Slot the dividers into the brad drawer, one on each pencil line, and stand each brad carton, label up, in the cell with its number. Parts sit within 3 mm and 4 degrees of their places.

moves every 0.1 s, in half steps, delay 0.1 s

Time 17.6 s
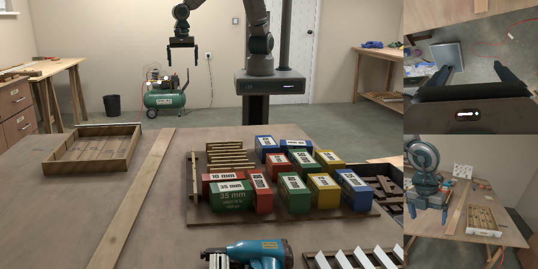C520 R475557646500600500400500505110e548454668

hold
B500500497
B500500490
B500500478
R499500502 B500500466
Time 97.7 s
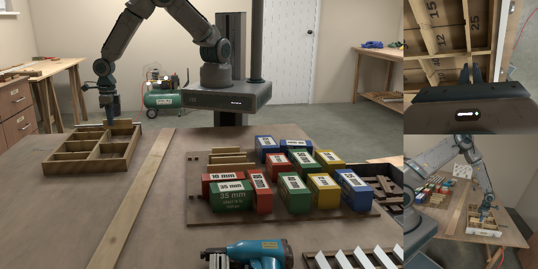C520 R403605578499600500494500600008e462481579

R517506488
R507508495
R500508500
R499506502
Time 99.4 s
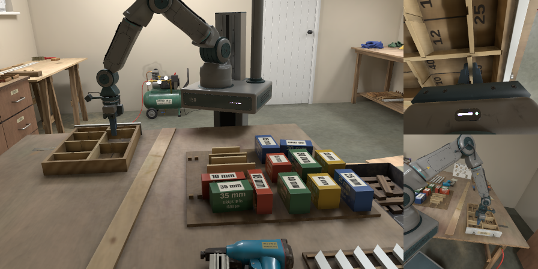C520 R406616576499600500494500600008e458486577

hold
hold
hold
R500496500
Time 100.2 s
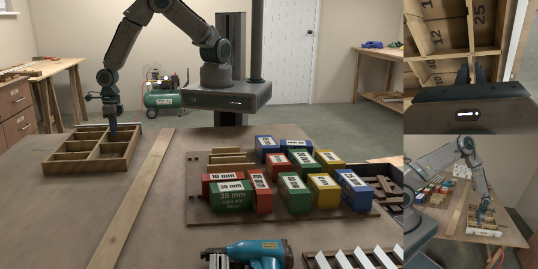C520 R406613576499600500494500600019e459486577

R540426481
R572450466
R592474456
R597486451
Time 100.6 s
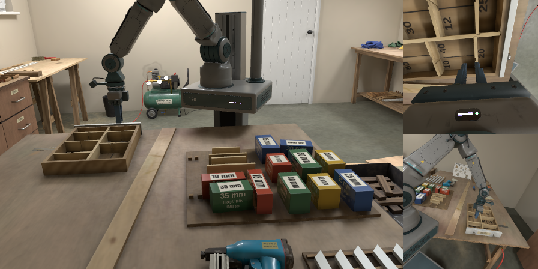C520 R416600571499600499494501600019e471475578

R598496454
R600500453
R600500453
R598500452
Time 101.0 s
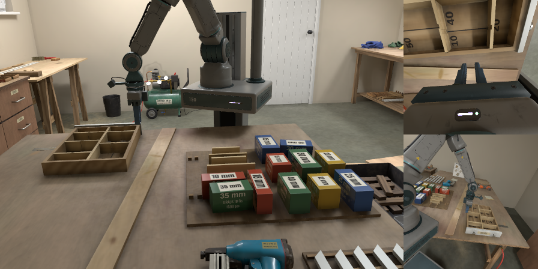C520 R437599561499600500494500600019e485470575

R598500452e573492486
R598500452
R600500453
R598500452
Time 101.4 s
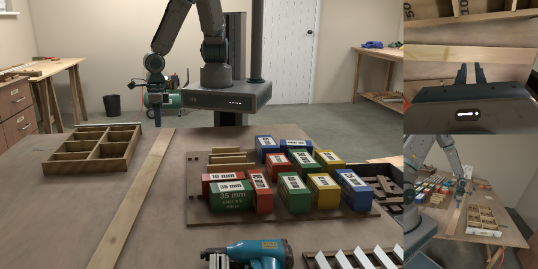C520 R458599551499600500494500600019e500468573

R600500453
R600500453
R598500454501502498500
R598500454
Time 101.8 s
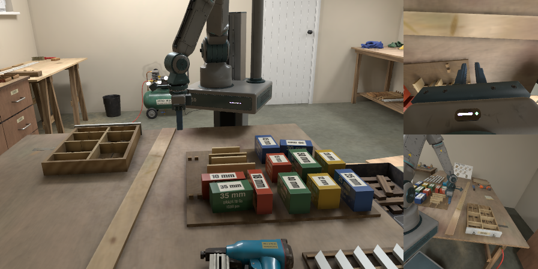C520 R479599541499600500495500600019e515467572

R598500452500500500500
R598500452
R598504452
R596508453e568522497
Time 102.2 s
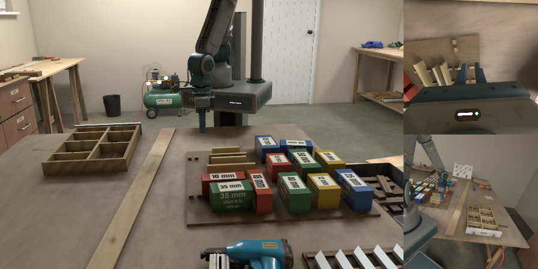C520 R499599531499600500495500600019e529469572

R583514460
R565518471
R535520483
R515516492
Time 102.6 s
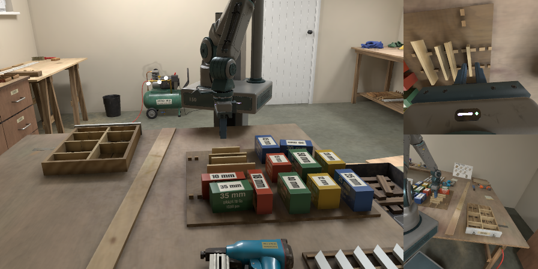C520 R515602523499600500495500600019e541474571

hold
hold
hold
hold
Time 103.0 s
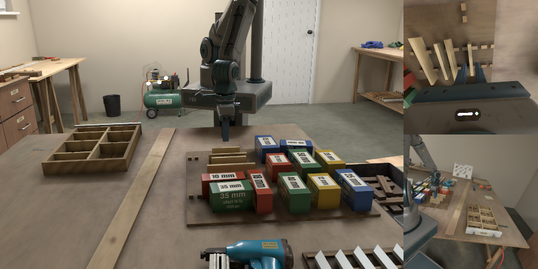C520 R516604523500600500495500600019e542476570

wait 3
R500512500
R500524500
R500540500
R500546500
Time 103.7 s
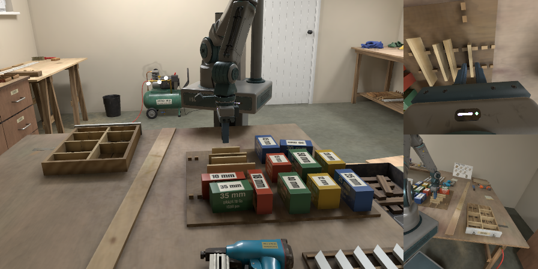C520 R516606523500600500495500600019e542477569

R498542499
R500534500
R499522502
R499514502
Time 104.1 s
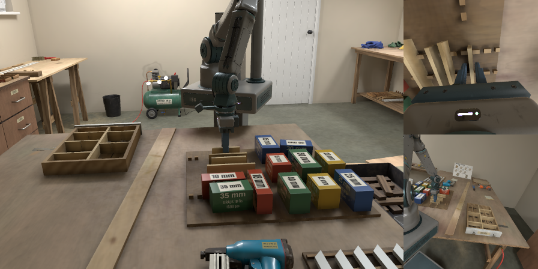C520 R516615522500600500495500600019e540482563

hold
hold
hold
R502500501501500498481
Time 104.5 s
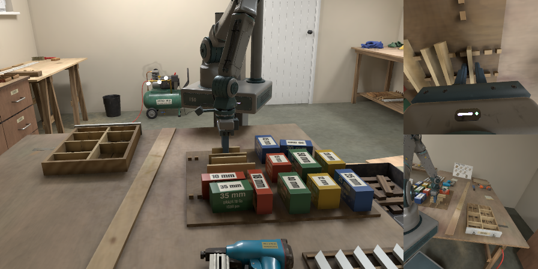C520 R516617523500600500495500600019e540483562

hold
R500500500500500500500
hold
R500492500
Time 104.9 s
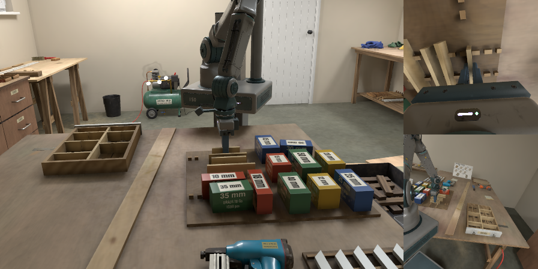C520 R516617523500600500495500600008e540483562

R498478499
R497454501
R497428501
R481418507500494500500
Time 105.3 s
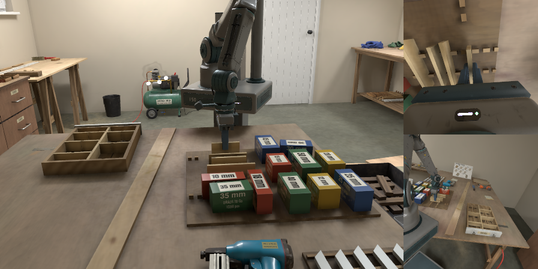C520 R516610523500600500495500600008e540480565

R447428514500482500500
R415452524502472501500
R398474527502468501500e437476506
R395488529500466500500e432484498
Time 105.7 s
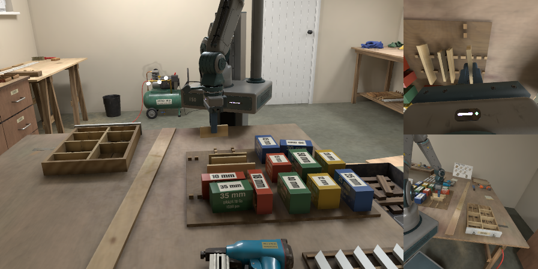C520 R503597526500600500481500598008e534470573

R395496529500464500500
R392498530500464500500
R394500531500466500500
R394500531500466500500
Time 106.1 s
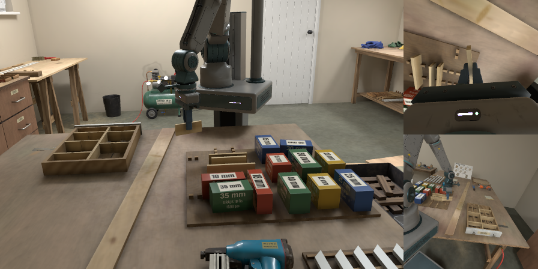C520 R481596532500600500457500590008e519468572

R393500529500466500500
R393500529500466500500
R393500529499464502500
R395500529499464502500
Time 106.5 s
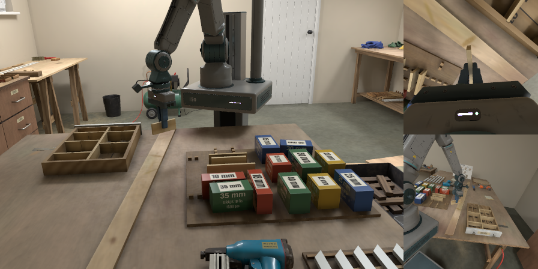C520 R459596539500600500436500577008e502468573

R395500529499466502500
R395500529500466500500
R394500531500466500500e432518512
R392498530500466500500
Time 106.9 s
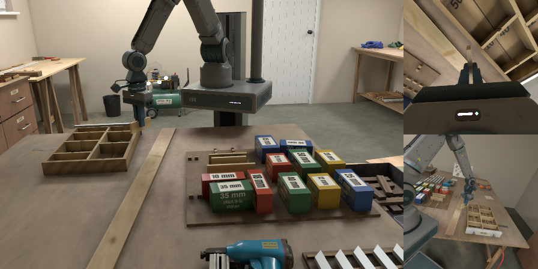C520 R437596545500600500418500558008e486469575

R395500529500464500500
R393500529499464502500
R392500530499466502500
R395500529499466502500
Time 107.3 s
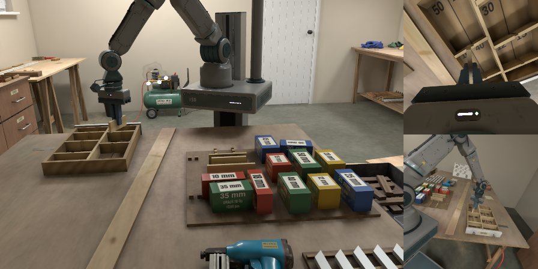C520 R414596551499600500406500535008e471474579

R395500529500466500500
R395504529500466500500
R395512529499466502500
R407524527499470502500
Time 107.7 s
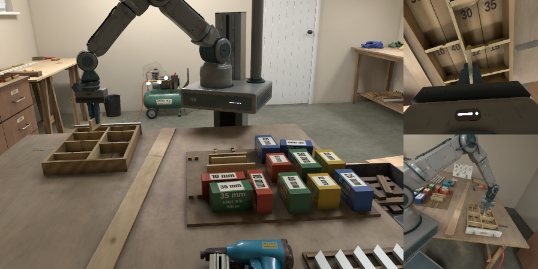C520 R392597557500600500401500510008e457481584

R429534519499476502500
R455536511499486502500
R480528504499494502500
R495514502
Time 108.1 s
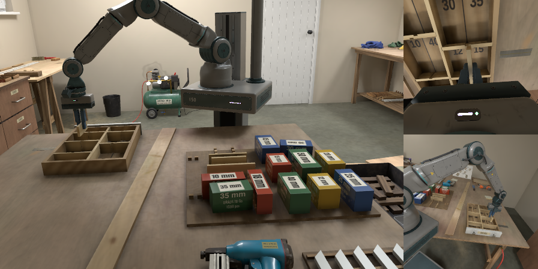C520 R379604561499600499400499495008e445491588

hold
hold
hold
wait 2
R500500500501498498500
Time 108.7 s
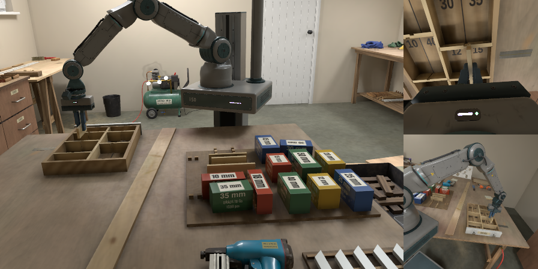C520 R379605561499600499400499495008e444492588

hold
R500500500500500500500
R502500501
hold
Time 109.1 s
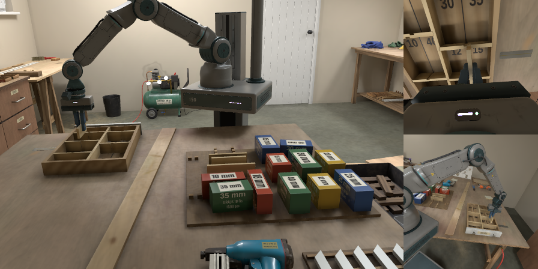C520 R379605561499600499400499495008e444493588

hold
R508504506
R515508514e504494497
R512510512
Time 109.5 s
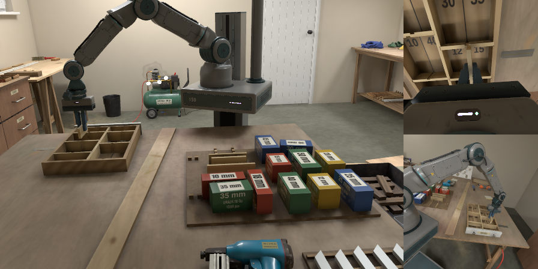C520 R380605562499600499400499495008e444492588

R505508504501500498500
R500506500
R500506500
R500508500
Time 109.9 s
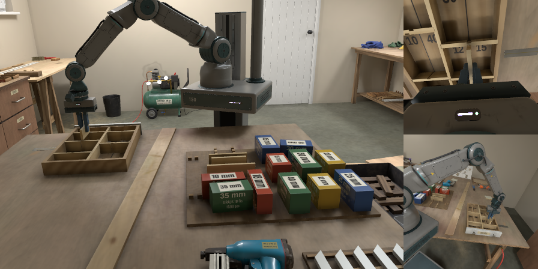C520 R381607563500600500400500495008e445492587

R500510500
R500514500
R500514500
R500510500
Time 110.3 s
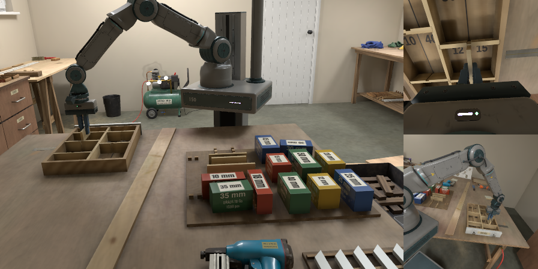C520 R381610563500600500400500495008e444494587

hold
hold
hold
R500512500
R500524500
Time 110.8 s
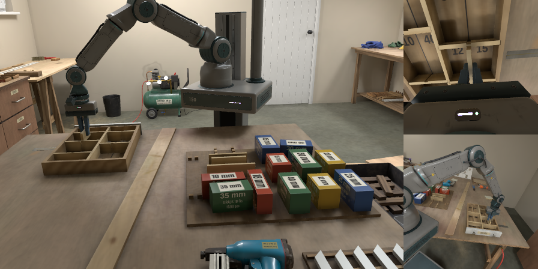C520 R381611563500600500400500495008e443494587

R500532500
R500528500
R500522500
R500514500499500502511
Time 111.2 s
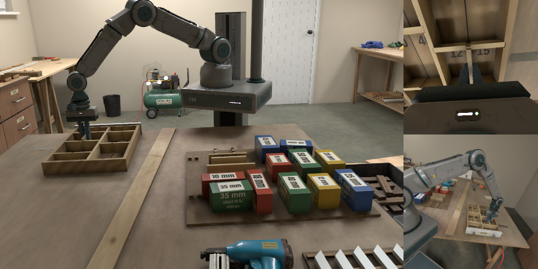C520 R381617563500600500400500495008e442498586

hold
R500502500500500500500
hold
R500498500
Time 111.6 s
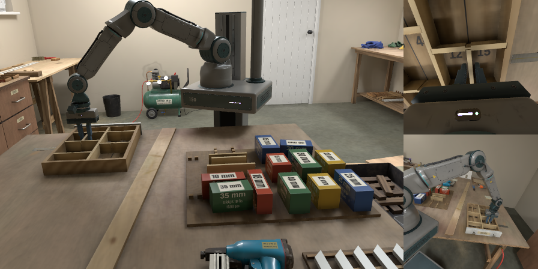C520 R381618563500600500400500495019e441499586

R500486500
R501468498
R503440499
R511420496500504500500
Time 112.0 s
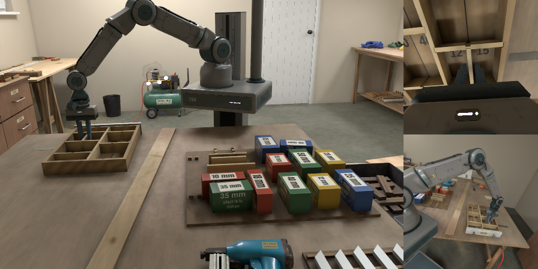C520 R381613563500600499400500495019e442497586

R541426484500514500500
R576450470500524500500
R600474459501530498500
R602486458501534498500e571460463
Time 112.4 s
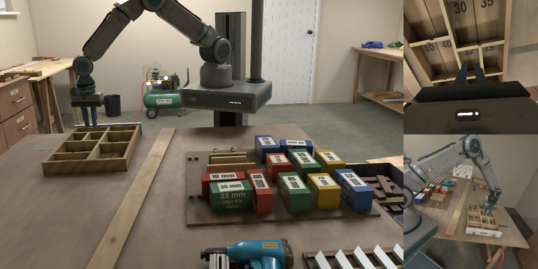C520 R392600559499600499400499507019e451485586

R601496460500534500500e571468463
R604498459500534500500
R606500460501534498500
R604500459501534498500
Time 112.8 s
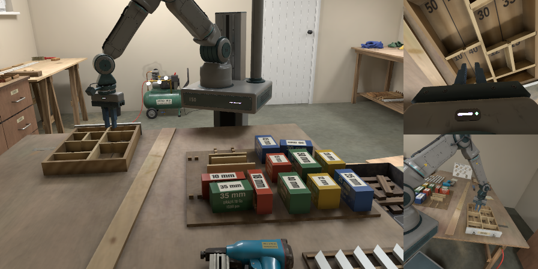C520 R413599550499600499405499532019e466478579

R603500461501534498500
R604500459500534500500
R604500459500534500500
R604500459501534498500
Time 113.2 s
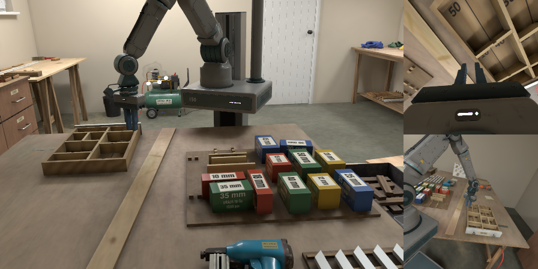C520 R435599542499600499416500554019e480473574

R603500461501534498500
R603500461500534500500e582498477
R604500459500534500500
R604500459500534500500
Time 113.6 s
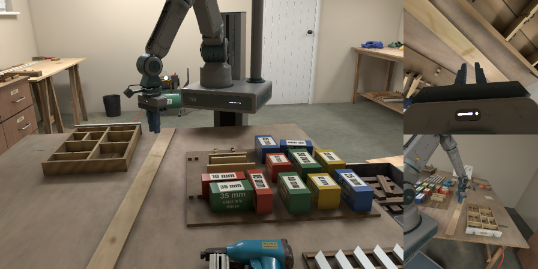C520 R457599533500600499432500573019e496472569

R601500460500534500500
R602500458500534500500
R604500459501534498500
R604500459501532498500
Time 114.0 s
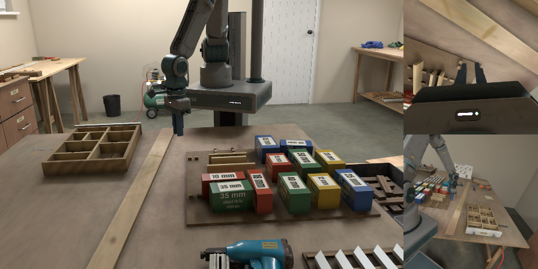C520 R478599524499600499452500588019e513472567

R603500461500534500500
R604500459500534500500
R604504459500534500500
R599508461500532500500e579530498
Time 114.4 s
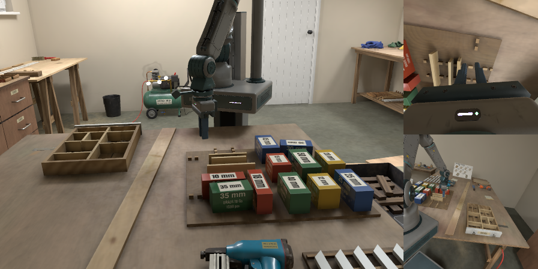C520 R500599516500600500475500597019e529475566

R584514467500528500500e566532496
R568520473500522500500
R539520483500514500500
R514516493
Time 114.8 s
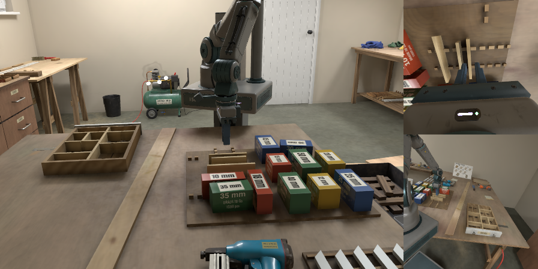C520 R517603509500600500494500600019e543481566

R503508499
hold
hold
R500500500
hold
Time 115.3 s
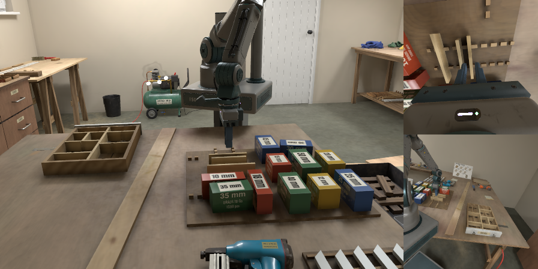C520 R518604509500600500495500600019e545483565

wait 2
R500510500
R498522499
R498538499
R500546500
R500542500
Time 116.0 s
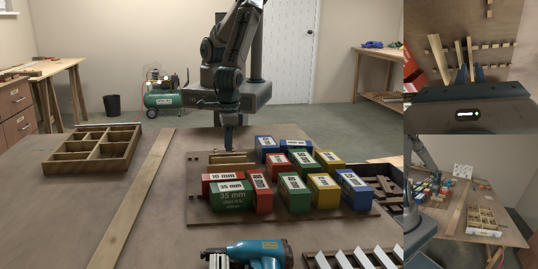C520 R518609509500600500495500600019e544486562

R499532502
R500522500
R500514500
hold
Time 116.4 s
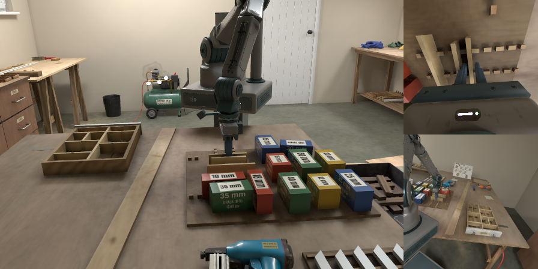C520 R518616509500600500495500600019e544490559

hold
R500498500500502500481
hold
R500500500
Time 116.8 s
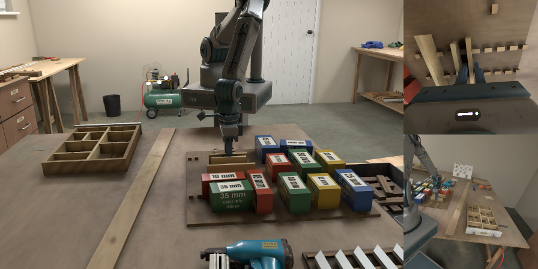C520 R518617509500600500495500600008e543490559

hold
R500498500
R500486500
R499468502
R497440501
